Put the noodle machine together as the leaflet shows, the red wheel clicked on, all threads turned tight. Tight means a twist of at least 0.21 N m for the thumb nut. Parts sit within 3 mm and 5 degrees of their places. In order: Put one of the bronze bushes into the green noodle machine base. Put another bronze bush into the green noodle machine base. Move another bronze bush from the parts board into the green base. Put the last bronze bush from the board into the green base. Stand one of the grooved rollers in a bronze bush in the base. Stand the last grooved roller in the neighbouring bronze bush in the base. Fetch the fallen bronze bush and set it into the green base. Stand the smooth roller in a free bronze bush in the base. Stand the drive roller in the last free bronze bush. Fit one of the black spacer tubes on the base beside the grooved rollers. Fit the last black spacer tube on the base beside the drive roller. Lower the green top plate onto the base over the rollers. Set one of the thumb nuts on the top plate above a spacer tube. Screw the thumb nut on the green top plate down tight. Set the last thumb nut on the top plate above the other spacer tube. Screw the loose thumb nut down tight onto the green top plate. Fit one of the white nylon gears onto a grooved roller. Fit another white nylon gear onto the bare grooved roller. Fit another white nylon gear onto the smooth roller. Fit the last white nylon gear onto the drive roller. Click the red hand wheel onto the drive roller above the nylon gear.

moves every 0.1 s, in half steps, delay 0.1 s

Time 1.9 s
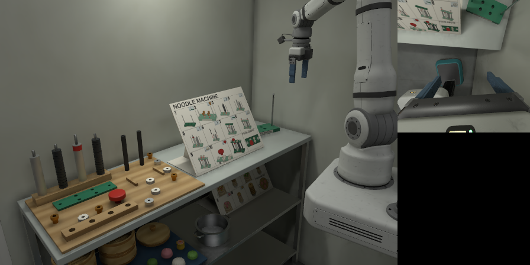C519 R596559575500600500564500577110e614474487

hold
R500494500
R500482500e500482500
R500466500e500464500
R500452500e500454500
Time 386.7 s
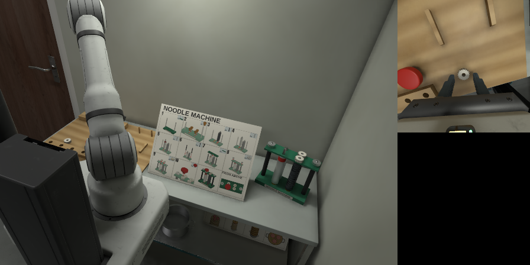C535 R414695478500600500583500444044e423546455

R498522501
R500518500
R500510500
R500504500
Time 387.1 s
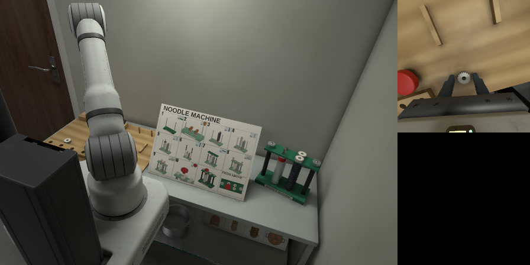C535 R414699478500600500583500444044e422549457

hold
hold
R502500499500500500460
R502498499500500500460
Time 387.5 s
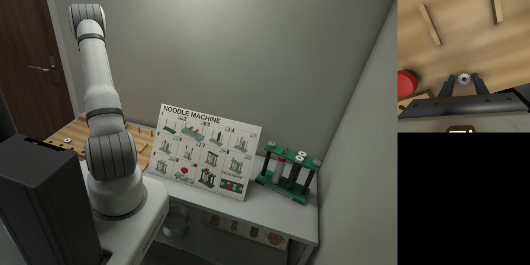C535 R414699478500600500583500444044e422550457

R500498500500500500460
R500500500500500500460
hold
hold
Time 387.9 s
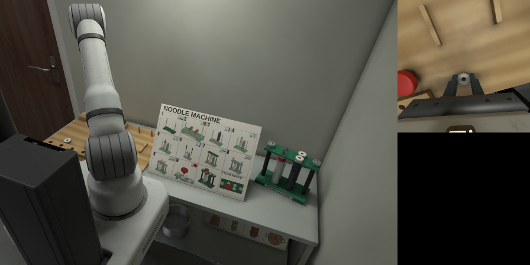C535 R414699478500600500583500444028e422549457

R500498500
R500490500
R500482500
R499476498
R500478500
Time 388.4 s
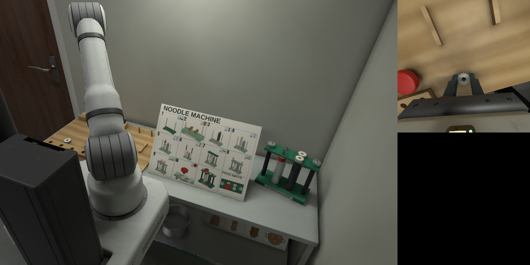C535 R414697478500600500583500444028e423547455

R500486500
hold
hold
hold
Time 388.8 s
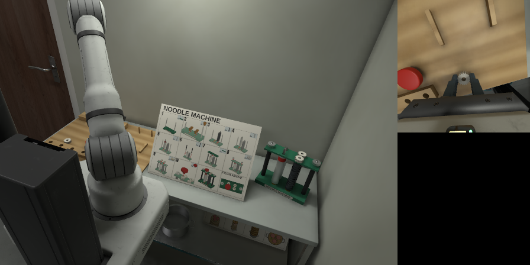C535 R414694478500600500583500444028e423545454

R519482498
R542462494
R569442493
R585430490
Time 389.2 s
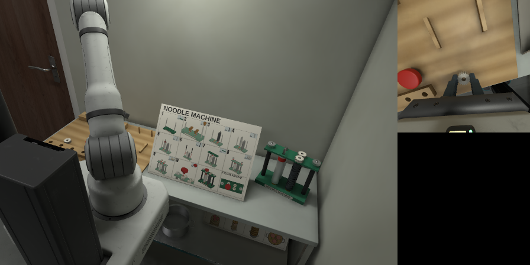C535 R424685477499600500583500444028e430539450

R595420490
R601416488
R604414488
R605416490
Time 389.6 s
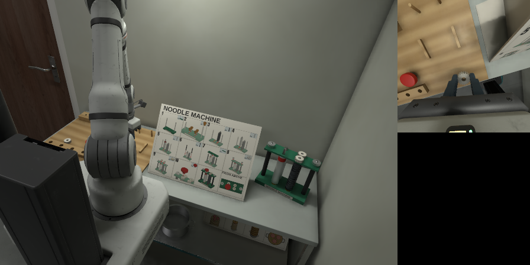C535 R442670475499600500583501444028e447526437

R608422487
R612428489
R616438488
R622446489
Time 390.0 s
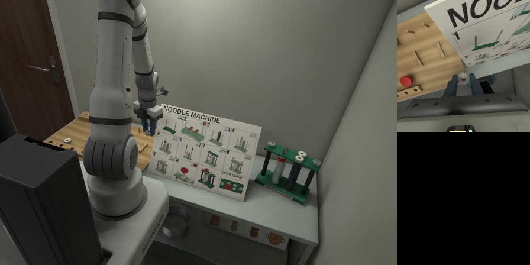C535 R469653473499600500583501444028e458518422

R625448489
R625448489
R624450487
R626450488
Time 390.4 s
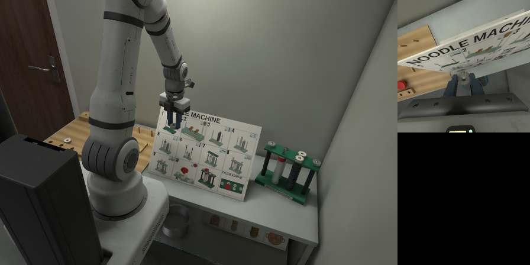C535 R491644470499600500583501444028e466516413

R626450488
R626450488
R625452489
R626454490
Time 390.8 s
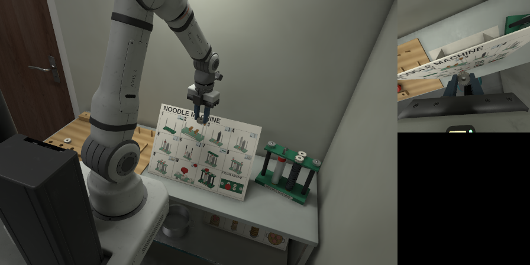C535 R521632467499600501583501444028e473516410

R630460489
R632470488
R634482487
R634492487
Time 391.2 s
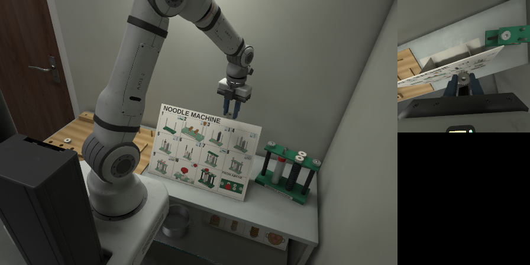C535 R545627465499600500583501444028e485520411

R635496488
R635500488
R634508487
R631522487
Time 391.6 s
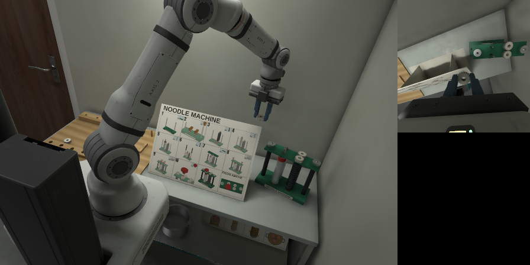C535 R576627461499600500583501445028e502529415

R620546490
R603572491
R576588495
R547590498
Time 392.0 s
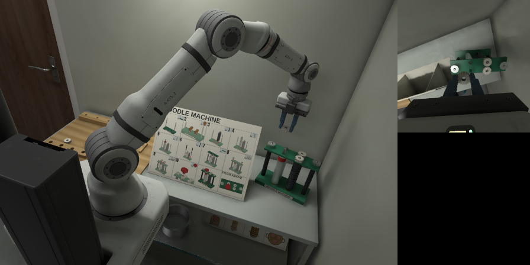C535 R596642459499600500583501444028e519545419

R523576500
R506556501
R500530500
hold
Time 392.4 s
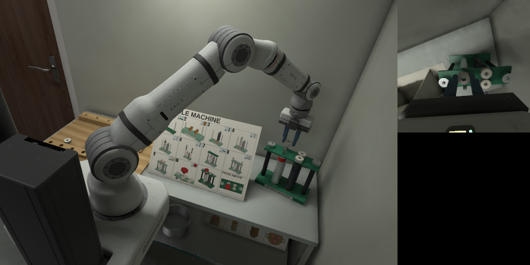C535 R598652459500600500583500444028e524551420

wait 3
R498500501
R499504498
R499508496
R499510496
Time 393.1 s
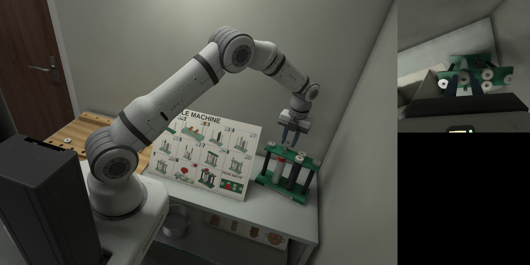C535 R597653459500600500583500444028e524551420

R499508498
R500508500
R500510500
R500510500
